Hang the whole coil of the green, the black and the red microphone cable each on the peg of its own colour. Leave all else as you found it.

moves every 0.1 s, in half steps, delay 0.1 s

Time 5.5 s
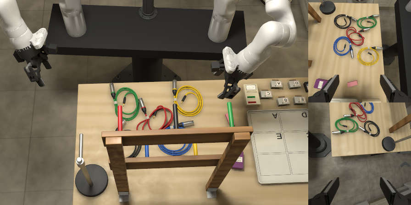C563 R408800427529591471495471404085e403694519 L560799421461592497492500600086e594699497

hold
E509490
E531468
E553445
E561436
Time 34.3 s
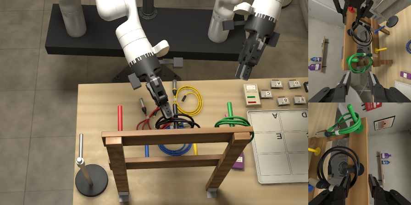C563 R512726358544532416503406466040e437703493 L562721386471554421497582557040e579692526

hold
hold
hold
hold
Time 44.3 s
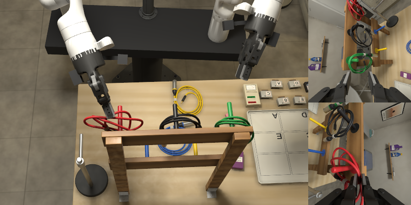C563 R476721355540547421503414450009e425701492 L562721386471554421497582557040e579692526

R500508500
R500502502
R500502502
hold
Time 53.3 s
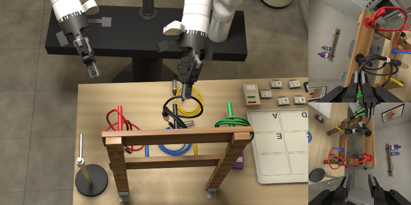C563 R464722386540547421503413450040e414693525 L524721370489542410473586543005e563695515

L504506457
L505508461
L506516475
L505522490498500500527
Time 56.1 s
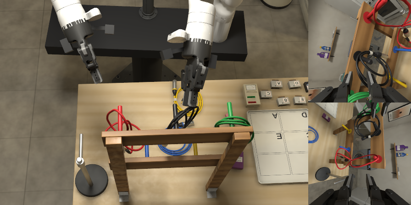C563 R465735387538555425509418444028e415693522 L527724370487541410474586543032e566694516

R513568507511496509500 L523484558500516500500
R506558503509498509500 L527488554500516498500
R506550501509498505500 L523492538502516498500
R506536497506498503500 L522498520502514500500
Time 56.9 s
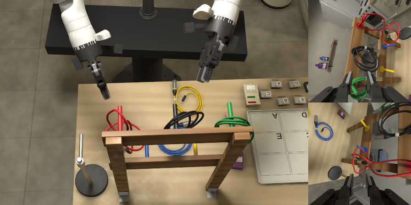C563 R468754387535565433517425437028e417694516 L536721384470541414484587547032e580692528

R507528491504500502500 L525498512502512500500
R507526487504500502500 L521498512502512500500
R507526483502498502500 L523498508500512500500
R507526485502498502500 L525498508500512500500
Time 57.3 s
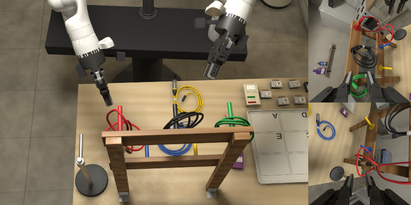C563 R470761384535568435519427434028e419695510 L542721387461542418490587549032e582692530

R505528484502500504500 L525498508500512500500
R508526481502500502500 L523498510500514500500
R510528477502500502500 L529498509500516500500
R504524482502500502500 L525498508500514500500
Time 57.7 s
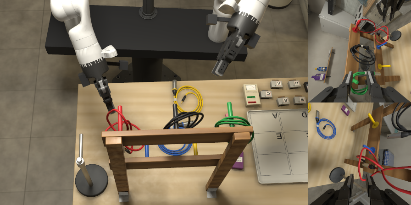C563 R472768380533570436521429433028e421697504 L548720389453542422495587549032e581692529

R503510492
hold
hold
hold
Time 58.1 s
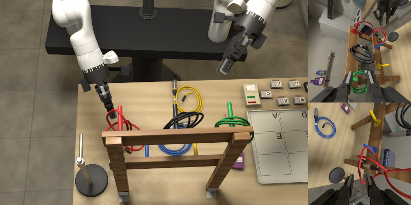C563 R472769378533570437521429433028e421697502 L549720389451542424496587550032e580692528

hold
hold
R498500502 L498502500
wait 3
R505508491
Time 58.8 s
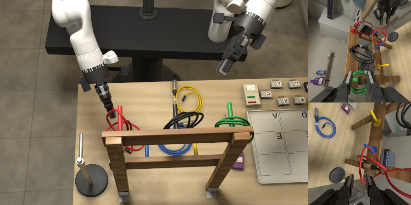C563 R472769379533570437521429433028e421697503 L549720389451542424496587550032e580692528

R509516485
R512522481e516508478
R512518481
R511516483
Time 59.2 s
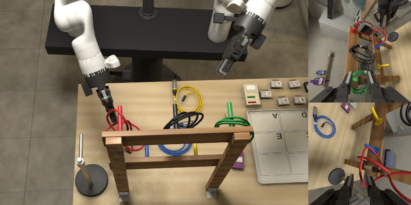C563 R474772375533570437521429433028e424698498 L549720389451542424496587550032e580692529

R507518485
R505508491
R502502498500498500500
hold
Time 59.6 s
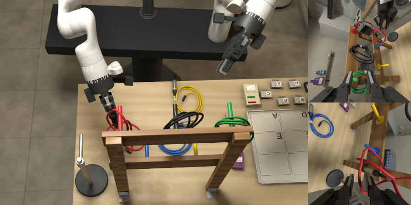C563 R475775373533570437521429433028e424699496 L549720389451542424496587550032e580692528

R498500498500500500472
hold
hold
hold
hold
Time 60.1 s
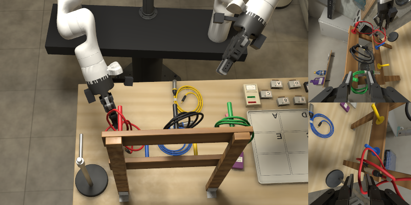C563 R475775373534570437521429433028e424700496 L549720389451542424496587550032e580692528

hold
hold
hold
hold
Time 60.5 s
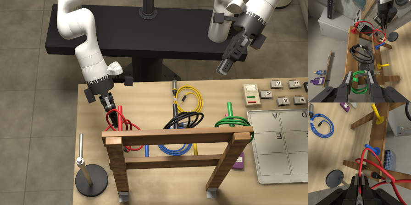C563 R475775373534570437521429433005e424700496 L549720389451542424496587550032e580692528

hold
hold
hold
R500498504
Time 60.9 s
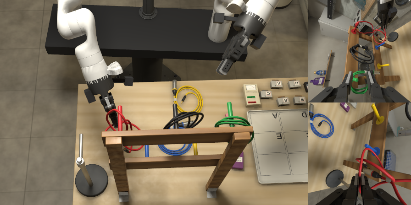C563 R475775373534570437521429433005e424700496 L549720389451542424496587550032e580692528

R499486514
R498472526
R497462532
R499458532500502500500
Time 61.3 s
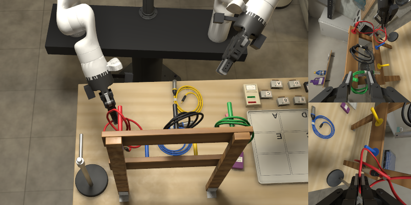C563 R475772376534570437522429433005e423698499 L549720389451542424496587550032e580692528

R500450524498502498500
R502440518498502496500
R499434508498504496500
R502434502498504496500
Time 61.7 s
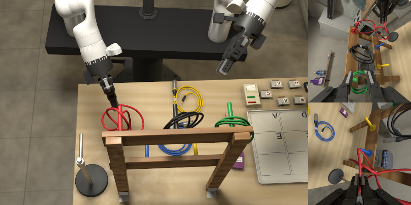C563 R475761382534568435519428434005e422696507 L549720389451542424496587550032e580692528

R504436496497504494500
R503440492495504494500
R503442488495504494500
R503444484495504494500
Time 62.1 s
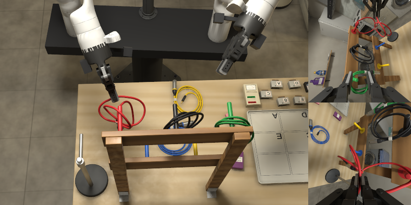C563 R475747381534566433514426435005e421695509 L549720389451542424496587550032e580692528

R502446480496506496500
R502448480496506496500
R504452482495504494500
R501458484
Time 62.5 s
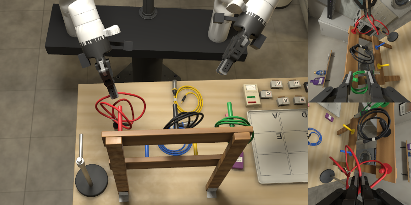C563 R476733377534562429509423437005e423696506 L549720389451542424496587550032e580692529

R501466484498502496500
R503466484498502496500
R503468486498502498500
R501472488498502498500
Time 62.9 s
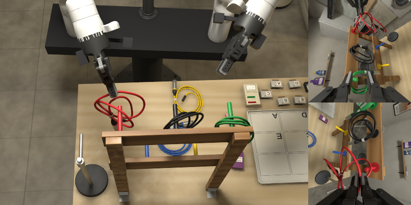C563 R476726374535560428506422438005e424697504 L549720389451542424496587550032e580692529

R501486492498502498500
R500496496
hold
hold
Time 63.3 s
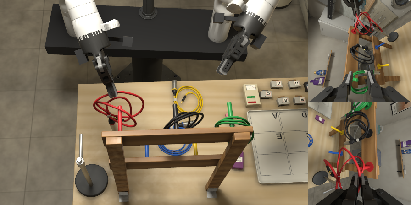C563 R476723372534559427504421438005e424697502 L549720389451542424496587550032e580692529

hold
hold
hold
hold
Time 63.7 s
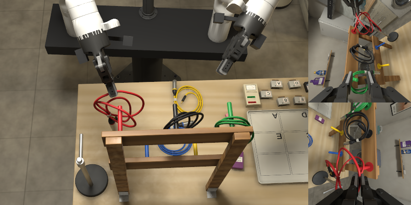C563 R476723372534559427504421439005e424697502 L549720389451542424496587550032e580692528

R499496486
R495494470
R495498462
R499498462
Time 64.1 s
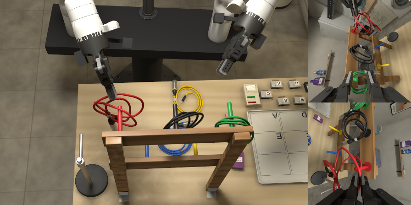C563 R476722369534559427504421439005e425699499 L549720389451542424496587550032e580692528

R501496462
R498502460e514520459
R498504460e512520459
R501506464e509520461
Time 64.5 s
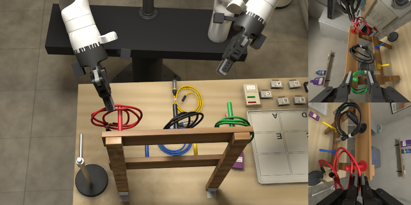C563 R475722359534559427504421438005e428704487 L549720389451542424496587550032e580692529

R496510474
R495516486500500498527
R497514494
hold
